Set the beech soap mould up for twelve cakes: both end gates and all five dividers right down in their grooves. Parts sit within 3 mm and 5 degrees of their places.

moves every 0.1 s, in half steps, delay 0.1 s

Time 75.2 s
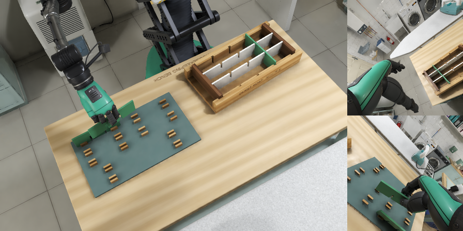C559 R430727382500600498565499424000t515540624i523555625m507555626r491541557l479541552e382690476 L565666488500600501449499586096t515512623i521394624m504394625r487393622l472396602e594664567

R592500559500462500500
R592500559500464500500r500501499
R592500559500464500500e517488489
R592500559500464500500e521484485
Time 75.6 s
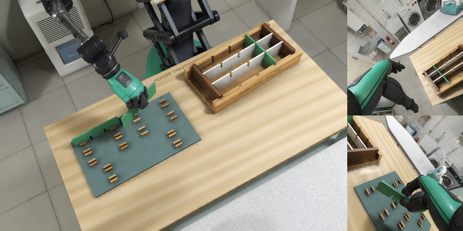C559 R450727394499600497584499445000t515540624i523555625m507555626r490542557l478542551e383690475 L565666488500600501449499586096t515512623i521394624m504394625r487393622l472396602e594664567

R590500557501464499500e527484482
R592500556501464499500e531484478
R592498556499464499500
R590500557499464499500
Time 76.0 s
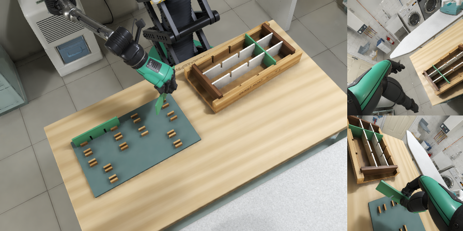C559 R471727406500600497596499470000t515540624i523555625m507555626r490542556l478542551e389686470 L565666488500600501449499586096t515512623i521394624m504394625r487393622l472396602e594664567

R590500557500464500500
R592498559500464500500
R592500559500464500500e557484475
R590500557499464499500e561484474
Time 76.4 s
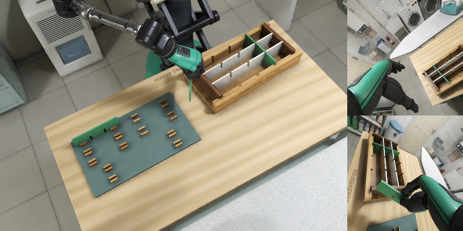C559 R491726418500600496600500498000t515540624i523555625m507555626r490542556l478542551e399684464 L565666488500600501449499586096t515512623i521394624m504394625r487393622l472396602e594664567

R590498554499464499500e568488475
R590500557500464500500e574494478
R590500557500464500500e581494479
R589500556500464497500e581494485
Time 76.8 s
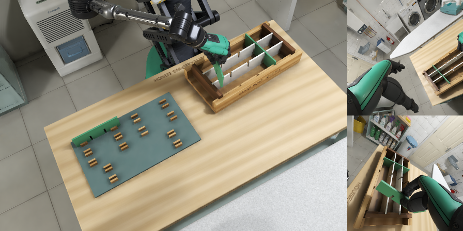C559 R512727430501600496597500525000t515540624i523555625m507555626r490542556l478542551e414681458 L565666488500600501449499586096t515512623i521394624m504394625r487393622l472396602e594664567

R582502551500468497500
R570504546499472499500
R549508533500480500500
R530510519500488500500
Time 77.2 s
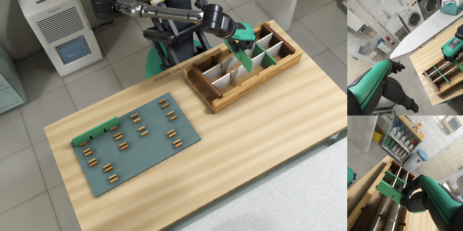C559 R530727441502600496587500549000t515540624i523555625m507555626r490542556l478542551e431681455 L565666488500600501449499586096t515512623i521394624m504394625r487393622l472396602e594664567

R513506510
R503502503
hold
hold
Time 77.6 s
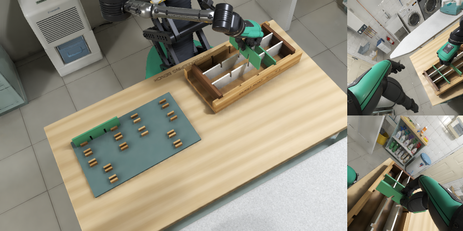C559 R534729443502600496585500553000t515540624i523555625m507555626r490542556l478542551e436682455 L565666488500600501449499586096t515512623i521394624m504394625r487393622l472396602e594664567

R499500501500498497500
R497502500501496493500
R494502497506496489500
R494506497
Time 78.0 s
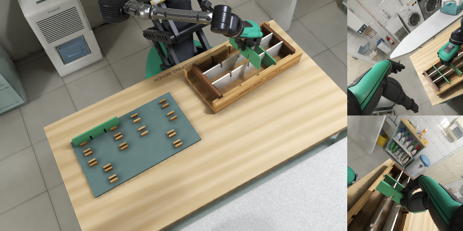C559 R534729443506600497584497555000t515540624i523555625m507555626r490542556l478542551e435683455 L565666488500600501449499586096t515512623i521394624m504394625r487393622l472396602e594664567

R497508500
R500510500500498500500
R500510500e503498500
R500510500
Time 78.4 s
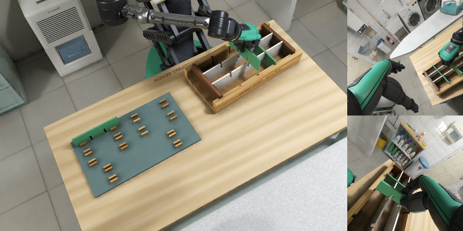C559 R533731443508600499583494556000t515540624i523555625m507555626r490542556l478542551e433685454 L565666488500600501449499586096t515512623i521394624m504394625r487393622l472396602e594664567

R500510500
R499512501
R500510500
R500510500
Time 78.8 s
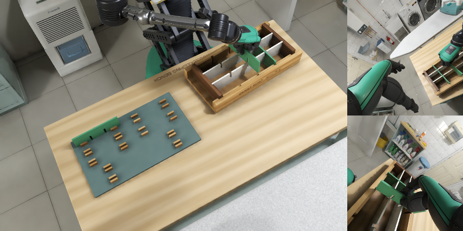C559 R533734443508600499583494556000t515540624i523555625m507555626r490542556l478542551e433686454 L565666488500600501449499586096t515512623i521394624m504394625r487393622l472396602e594664567

R501510501
R500510500
R499508501
R497504503
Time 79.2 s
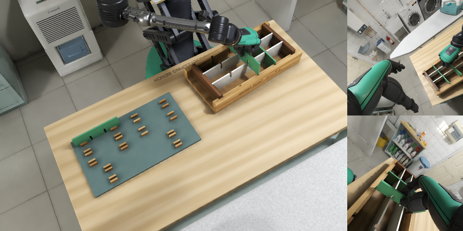C559 R534736443508600499583494556000t515540624i523555625m507555626r490542556l478542551e434687454 L565666488500600501449499586096t515512623i521394624m504394625r487393622l472396602e594664567

R497504503501500501500
R500506500503500503500
R501508499504500501500
R501508499
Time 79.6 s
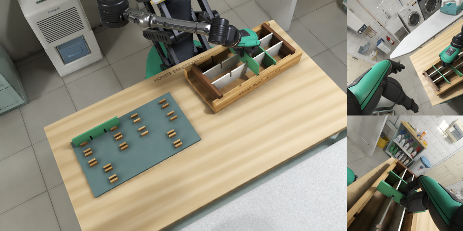C559 R533738443507600500583494556000t515540624i523555625m507555626r490542556l478542551e434688454 L565666488500600501449499586096t515512623i521394624m504394625r487393622l472396602e594664567

R501510499501500501500
R501508499503500503500
R500504500
R500500500
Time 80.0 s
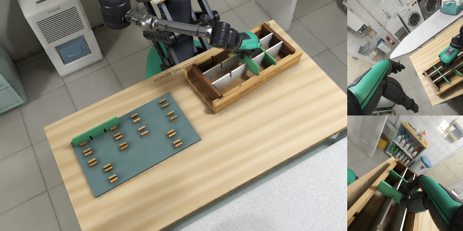C559 R534740443506600502583494556000t515540624i523555625m507555626r490542556l478542551e435689454 L565666488500600501449499586096t515512623i521394624m504394625r487393622l472396602e594664567

hold
hold
R500514500
R501528499
R501528499
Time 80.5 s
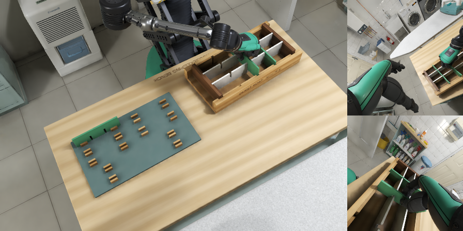C559 R534742443506600502583494556000t515540624i523555625m507555626r490542556l478542551e435690454 L565666488500600501449499586096t515512623i521394624m504394625r487393622l472396602e594664567

R500520500t501509497i499495498m499495498e500504500
R499512501t500503499i500498499m500498499e500496500
Rt500499500i500501500m500501500e500496500
Rt500499500i500501500
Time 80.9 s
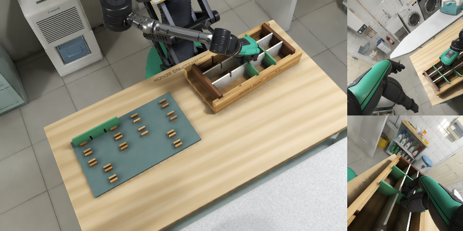C559 R534746443506600502583494556002t515539625i524556625m506555626r490542556l478542551e436691454 L565666488500600501449499586096t515512623i521394624m504394625r487393622l472396602e594664567

Rt500499500i500502500m500502500
Rt500498500i500503500m500502500
Rt500494500i500505500m500505500r500499501l500499501
Rt500495500i500503500r500497503l500498504
Rr500499506l500499503
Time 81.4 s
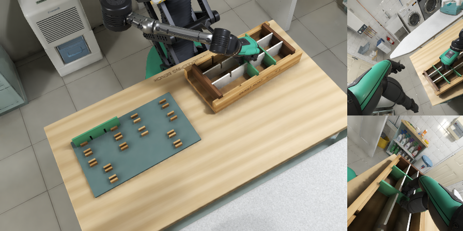C559 R534746443506600502583494556009t515536625i524560625m506559626r490542556l478541551e436691454 L565666488500600501449499586096t515512623i521394624m504394625r487393622l472396602e594664567

Rr500499505l501498503
Rl501499504
Rr500500502l501499504
Rr500500502l500501503
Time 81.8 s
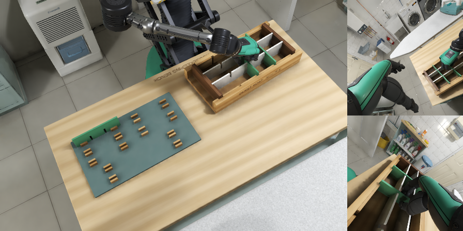C559 R534746443506600502583494556014t515533625i524561625m506562626r490540562l479539556e436691454 L565666488500600501449499586096t515512623i521394624m504394625r487393622l472396602e594664567

Rr500500502l500500502
Rr500500502
R500496500
R500478500
R496458499500502500500
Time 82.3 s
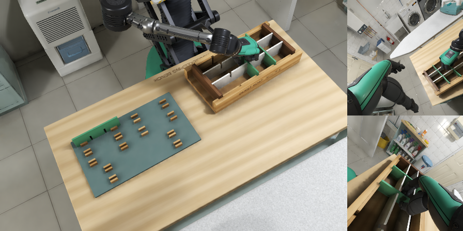C559 R534746443506600502583494556014t515532625i524561625m506562626r490540565l479539560e436691454 L565666488500600501449499586096t515512623i521394624m504394625r487393622l472396602e594664567

R473450487499510501500
R445454473500520503500
R422474461501530501500e417484509
R408492453501536501500e405492515
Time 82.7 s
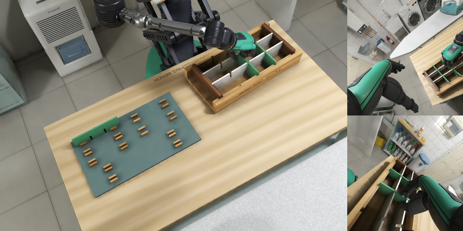C559 R528736440505600501587495549014t515532625i524561625m506562626r490540565l479539560e429687454 L565666488500600501449499586096t515512623i521394624m504394625r487393622l472396602e594664567

R404498451501536501500e408494521
R404500451501536501500
R404498451500536503500
R404500451500536503500
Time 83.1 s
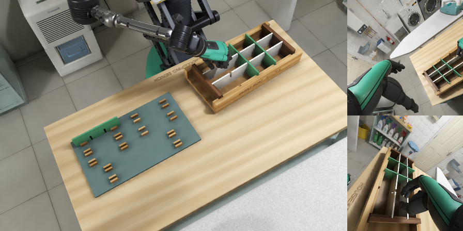C559 R507735430506600501597494523014t515532625i524561625m506562626r490540565l479539560e408686459 L565666488500600501449499586096t515512623i521394624m504394625r487393622l472396602e594664567

R404498451500538503500
R404498451500538503500e435506536
R404498451501536501500e443504536
R406498450501536501500
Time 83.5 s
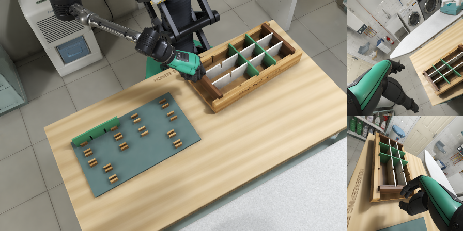C559 R485735420504600500600496494014t515532625i524561625m506562626r490540565l479539560e392688467 L565666488500600501449499586096t515512623i521394624m504394625r487393622l472396602e594664567

R406498450500536503500
R404500451500536503500
R404498451500536503500
R406498450500538503500
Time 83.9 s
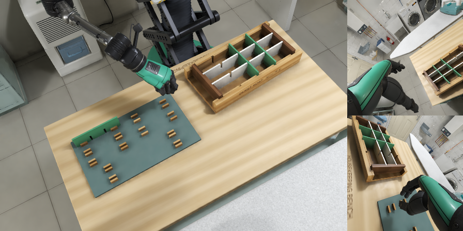C559 R464735409504600499594496467014t515532625i524561625m506562626r490540565l479539560e382692475 L565666488500600501449499586096t515512623i521394624m504394625r487393622l472396602e594664567

R406498450500538503500
R404498451500536503500
R404498451500536503500
R404500451500538503500
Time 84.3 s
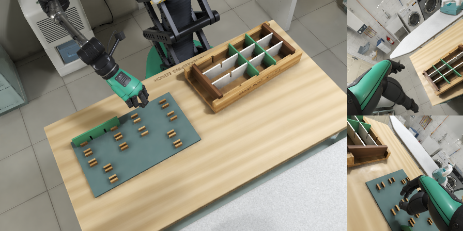C559 R443735399502600499582498442014t515532625i524561625m506562626r490540565l479539560e377695481 L565666488500600501449499586096t515512623i521394624m504394625r487393622l472396602e594664567

R406500450500538503500
R407502451501536501500
R417510456501532501500
R428520461500528503500
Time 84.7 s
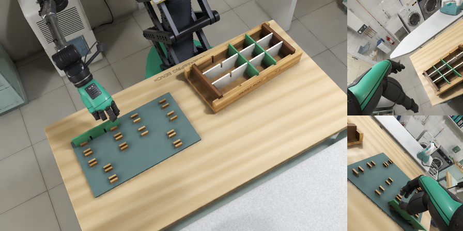C559 R421735389501600500562499421014t515532625i524561625m506562626r490540565l479539560e375696484 L565666488500600501449499586096t515512623i521394624m504394625r487393622l472396602e594664567

R448522473499520501500
R466518483499514501500
R483510491
hold
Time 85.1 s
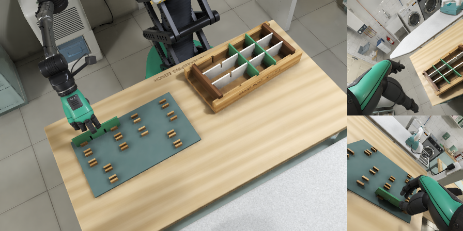C559 R409740383500600500548500412014t515532625i524561625m506562626r490540565l479539560e375696483 L565666488500600501449499586096t515512623i521394624m504394625r487393622l472396602e594664567

hold
hold
hold
R500510500
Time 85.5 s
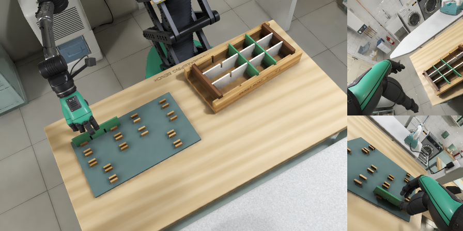C559 R408740382500600500548500412014t515532625i524561625m506562626r490540565l479539560e375696483 L565666488500600501449499586096t515512623i521394624m504394625r487393622l472396602e594664567

R503522500
R503528500
R501530499t500504500i500497500m500496500
R500526500t500506500i500495500m500494500
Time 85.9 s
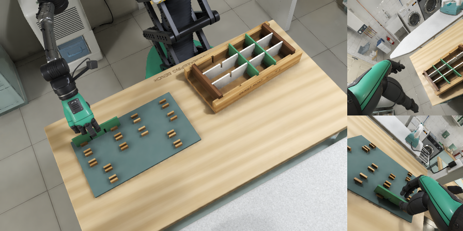C559 R409744382500600500548500412014t515532625i524561625m506562626r490540565l479539560e375696483 L565666488500600501449499586096t515512623i521394624m504394625r487393622l472396602e594664567

R499520501t500506500i500495500m500494500
R499512501t500506500i500494500m500494500
Rt500506500i500494500m500494499
Rt500503499i500498500m500497499
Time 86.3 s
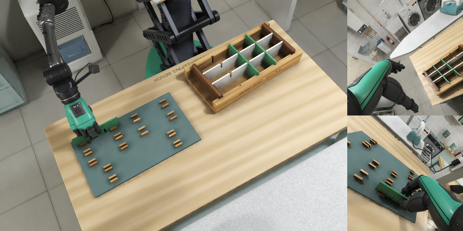C559 R408749382500600500548500412003t515538625i524556626m507555626r490540565l479539560e375697483 L565666488500600501449499586096t515512623i521394624m504394625r487393622l472396602e594664567

Rt501508496i499498498m499496497r500500499l500500499
Rt502513495i499496498m499495497r500500497l501500497
Rt502514495i499495498m499494497
R500494500r500500497l501501497
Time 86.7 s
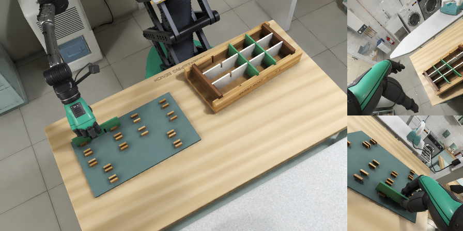C559 R409749382500600500548500412001t515539624i524554626m506554626r490540564l479539558e375697483 L565666488500600501449499586096t515512623i521394624m504394625r487393622l472396602e594664567

R500478500r500500497l501501497
R500456500i498494498
R500428500r500500497l500500498
R506410503500498500500
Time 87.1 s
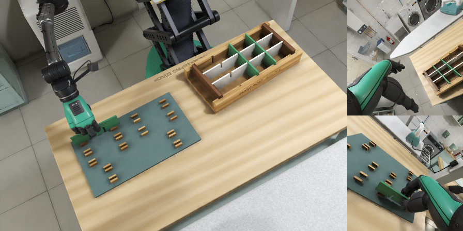C559 R408744382500600500548500412001t515539624i524555626m506554626r490540560l479540555e375697483 L565666488500600501449499586096t515512623i521394624m504394625r487393622l472396602e594664567

R527418513500490500500t501512496r500501497l500500498
R549440524499478501500
R568468534499470501500
R579490540500466500500r499501499l500501499
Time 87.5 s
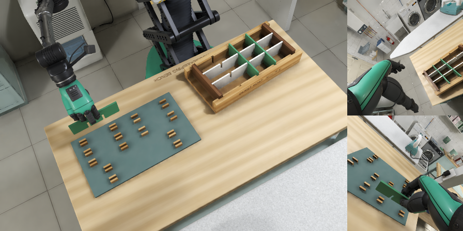C559 R414728385500600499555499416000t515539624i523554626m506554626r490541557l479540553e376695482 L565666488500600501449499586096t515512623i521394624m504394625r487393622l472396602e594664567

R585500543500464500500
R585500543500464500500
R583500542500464500500r500502499l500501499
R583500542500464500500
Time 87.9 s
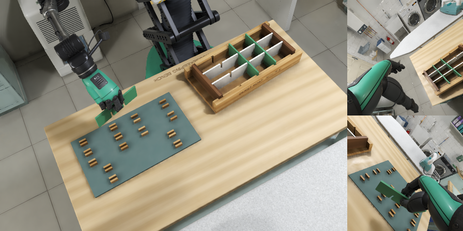C559 R432726393499600498575499434000t515539624i523554626m506554626r490541557l478541552e377694481 L565666488500600501449499586096t515512623i521394624m504394625r487393622l472396602e594664567

R583498542500464500500
R582498543500464500500e519488479
R583500542501464499500e521486476
R583498542500464497500e526488475
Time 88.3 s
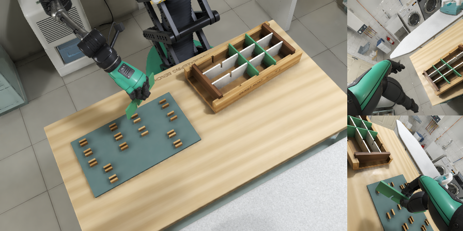C559 R451726402499600498590500457000t515539624i523554626m506554626r490543556l478542551e381693477 L565666488500600501449499586096t515512623i521394624m504394625r487393622l472396602e594664567

R583500542499464499500e528488472
R583498542499464499500
R583500542500464500500
R582500543500464500500
